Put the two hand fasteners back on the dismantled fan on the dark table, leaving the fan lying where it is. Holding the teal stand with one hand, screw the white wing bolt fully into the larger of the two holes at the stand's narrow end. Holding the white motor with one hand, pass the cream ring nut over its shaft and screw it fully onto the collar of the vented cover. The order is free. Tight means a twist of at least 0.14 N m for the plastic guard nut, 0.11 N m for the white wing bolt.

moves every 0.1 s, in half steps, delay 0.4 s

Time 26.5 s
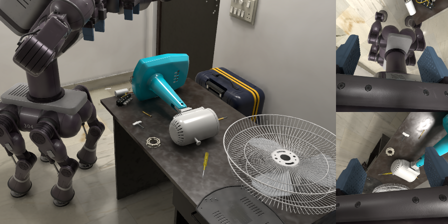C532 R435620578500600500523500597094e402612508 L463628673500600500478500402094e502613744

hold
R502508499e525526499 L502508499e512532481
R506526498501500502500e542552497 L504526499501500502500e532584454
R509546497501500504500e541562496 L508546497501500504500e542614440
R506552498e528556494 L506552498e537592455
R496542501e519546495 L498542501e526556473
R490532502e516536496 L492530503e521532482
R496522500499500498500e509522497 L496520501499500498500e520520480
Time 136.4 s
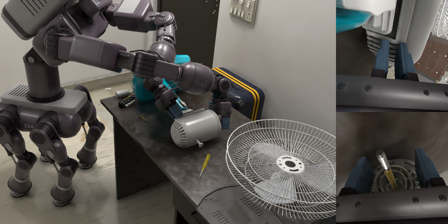C532 R564715570503589454547458423069e484645570 L521700567562562451531424443013e503635667

R497470503
R510484486
R515508477
R514532480
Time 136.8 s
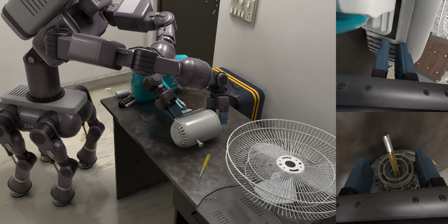C532 R562709573503588453548458423068e483641568 L521700567562562451531424443013e503635667

R513544478
R510542481
R501532497
R490520514498500501500
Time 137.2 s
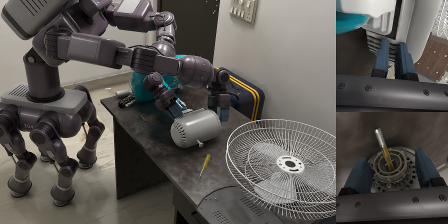C532 R563708571502589454548458423068e483639568 L521700567562562451531424443014e503635667

R485494523
R485472523
R484464521
R486464520
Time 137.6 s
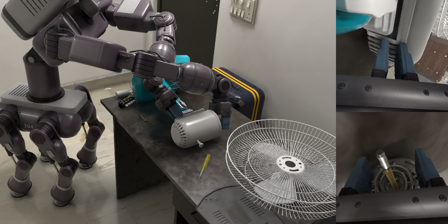C532 R564715570502588453547458423069e484645570 L521700567562562451531424443013e503635667

R497472503
R510484486
R515508477
R512530481
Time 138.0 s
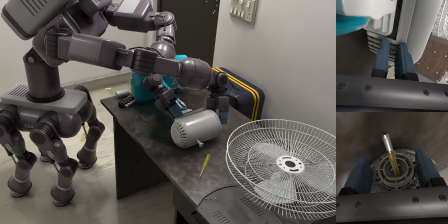C532 R561708573502588453548457423068e483639567 L521700567562562451531424443013e503635667

R512544481
R510542481
R502532499498500501500
R490520514
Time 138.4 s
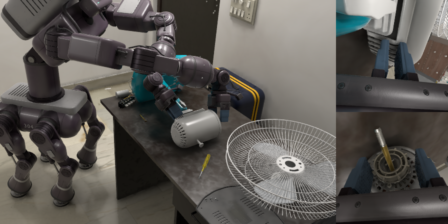C532 R563709571502588453547458423068e484641568 L521700567562562451531424443014e503635667

R485494523
R485472523
R484464521
R488460519
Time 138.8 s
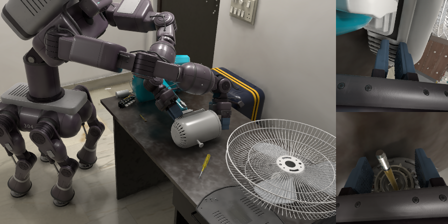C532 R564716569501588453547458423068e484646571 L521700567562562452531424443013e503635667

R497470503501502502500
R510484486
R515508477
R514530480
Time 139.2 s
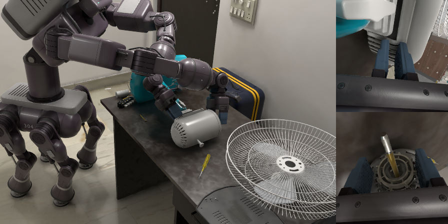C532 R561710573501588452548457423068e484641568 L521700567562562451531424443013e503635667

R511542479
R510542481
R500532500
R490518514
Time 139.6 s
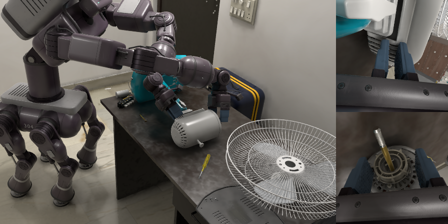C532 R563709570500588453548458423068e484642569 L521700567562562452531424443013e503635667

R485494523
R485472523e500466489
R485462523
R488458519
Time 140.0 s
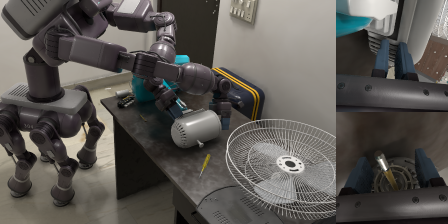C532 R563716569500588452547458423069e484646571 L521700567562562452531424443013e503635667

R496472506
R502486495
R505496492499502503500
hold
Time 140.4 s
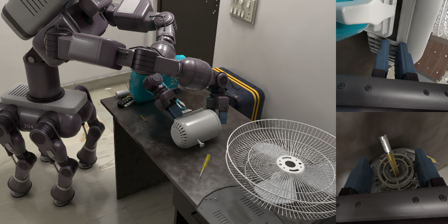C532 R561709573501588452548458423067e484639568 L521700567562562451531424443013e503635667

R500502500500500500500
hold
hold
L503502501500500500521
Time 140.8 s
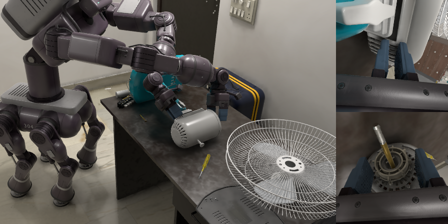C532 R561707573499588452547458423067e484639569 L521700567562562451531424443014e503635667

hold
hold
hold
L502502499
hold
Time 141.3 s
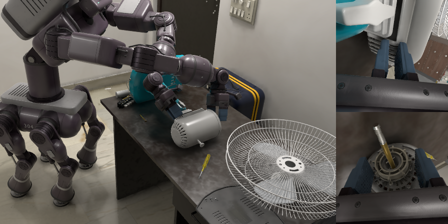C532 R561707572500588452547458423067e484638568 L521700567562562451531424443013e503635667

L499500498
L504502494
L509506488500500500497
L505506490500500500496
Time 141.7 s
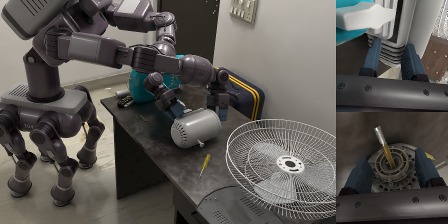C532 R561707572500588452547458423067e484638568 L521700567562562451531424443034e503635667

hold
L500508500503500501500
hold
hold
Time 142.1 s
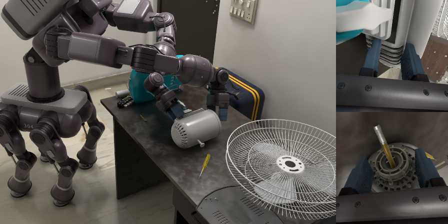C532 R561707573500588452547458423067e484638568 L522700566562561451531424443031e502636666

hold
hold
hold
hold
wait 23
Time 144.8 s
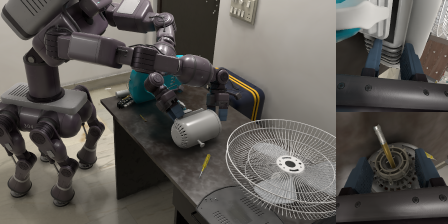C532 R561707573500588452547458423067e484638568 L522700566562561451531424443031e502636666

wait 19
L502508499503500501540
L502508499503500501540
L502508499502500499540
L502506499500500500540
R500498500 L498498501500500500540
L498498501500500500529
L500500500
hold
L505498496501498502500
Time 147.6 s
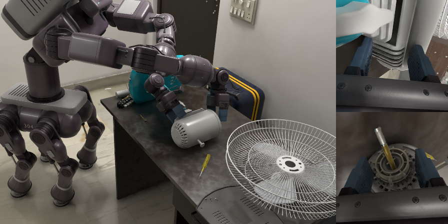C532 R561707572500588452547458423067e484638568 L523701566562562452531424443065e502637666

L510494486505496507500
L514496480505494509500
L514502480505494507500
L510508488502496506500
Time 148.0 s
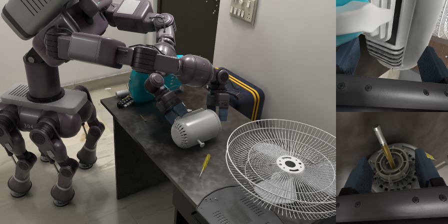C532 R561707572500588452547458423067e483638568 L523701566562562452531424443094e502636666

L504506494
hold
hold
L502502499502500499497
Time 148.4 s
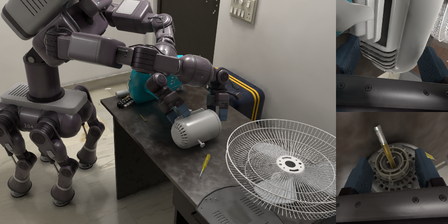C532 R561707573500588452547458423067e484638568 L525701562560567456537428442094e500637662

hold
hold
L502504499500500500497
hold
L504504499500500500497
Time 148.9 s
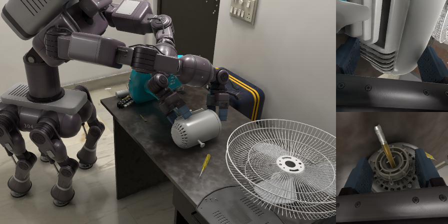C532 R561707573500588452547458423067e484638568 L526701562560567456538428442094e500637662

hold
L504506499500500500497
hold
hold
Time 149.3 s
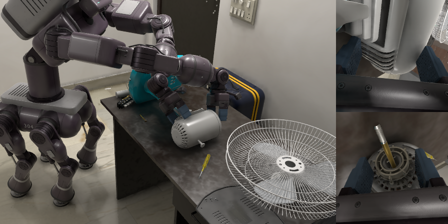C532 R561707573500588452547458423067e484638568 L525700562560567457538428442088e500637662

hold
hold
hold
hold
hold
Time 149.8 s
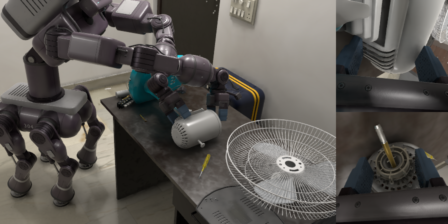C532 R561707573500588452547458423067e484638568 L525700562559568456539428442085e500637662

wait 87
R511514490500494500500
R520528480500490500500
R520540478500492500500
R515538482
R502532499
R490518514 L502506499502500499497
R485496523
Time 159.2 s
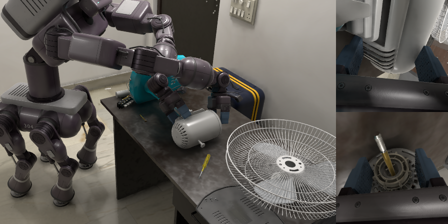C532 R564711570502588452551458425068e484642570 L526700562560567456538428442085e500637662

R484474521
R485464518
R487460516
R498468501
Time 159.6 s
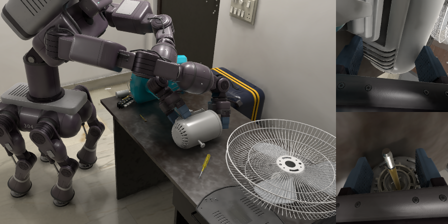C532 R563714571503588452551458425068e484644570 L525700562560567456538428442082e500637662

R512482485
R518510479
R516532479
R514542480498500501500
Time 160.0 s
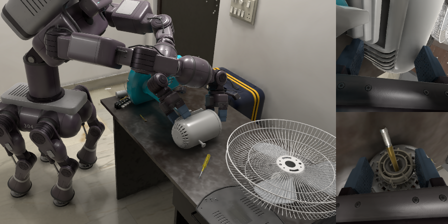C532 R561707573503588452551458425067e483638567 L525700562560567456538428442082e500637662

R510542481
R499534498498500501500
R488520515 L500506500
R485492523
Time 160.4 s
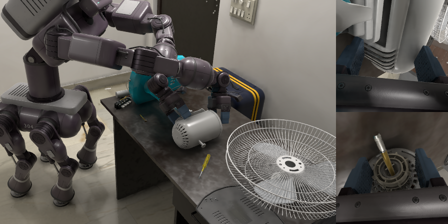C532 R564710570502588452551458425068e484641569 L526700562560567456538428442082e500637662

R484474521
R484462521
R489460517
R499468503501502502500
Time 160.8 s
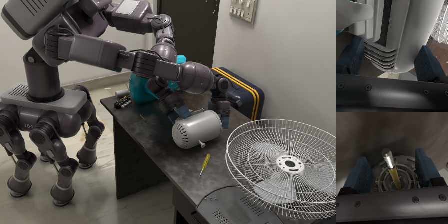C532 R563715570502587451551457426069e484645571 L526700562560567456538428442082e500637662

R512482485
R515508477
R514532480
R513544478
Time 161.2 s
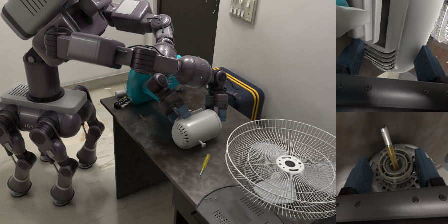C532 R561707573501587451551458425067e483638567 L525700562560567456538428442082e500637662

R512544481
R501534497
R490520512
R485494523
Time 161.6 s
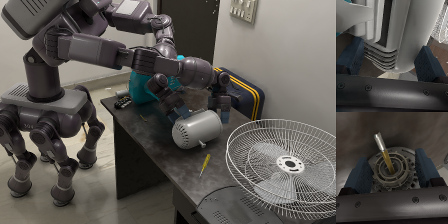C532 R564711570500588452551459425068e484643570 L526700562560567456538428442082e500637662

R484472521
R484464521
R487460517
R499468503
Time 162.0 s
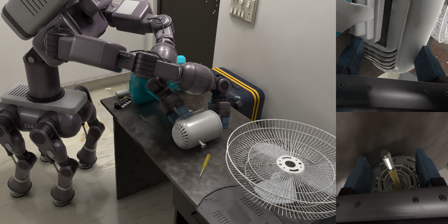C532 R563715570501587451551458425069e484646571 L526700562560567456538428442082e500637662

R512482485499502503500
R517508477
R514532480
R513544476
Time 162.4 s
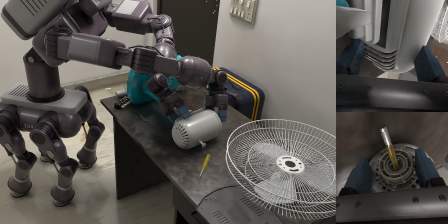C532 R561707573501587451551458425067e483639567 L525700562560567456538428442082e500637662

R510544481
R502534499
R490520514
R485494523
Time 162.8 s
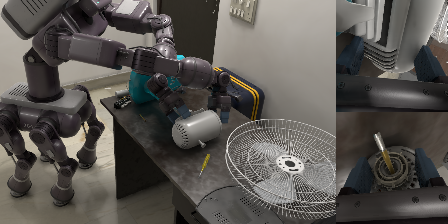C532 R563711569499587451551459425068e484643571 L526701562560567456538428442082e500637662

R484472521
R486462520e497460486
R487460517
R495472508
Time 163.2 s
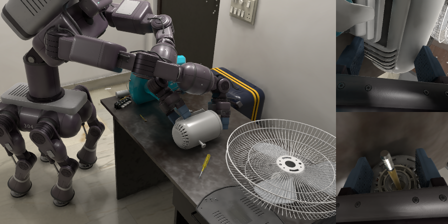C532 R563715570500587451551458425068e484646571 L526700562560567456538428442082e500637662

R502486495
R505496490
hold
hold
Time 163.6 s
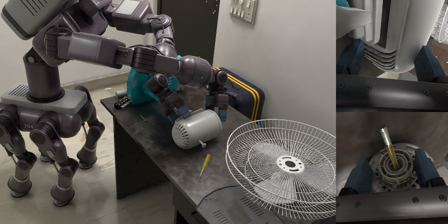C532 R560708574500587451551458425067e484639568 L525701562560567456538428442082e500637662

hold
R504512500498496501500
R506522500498494501500
R506526498
R505518492499500503500
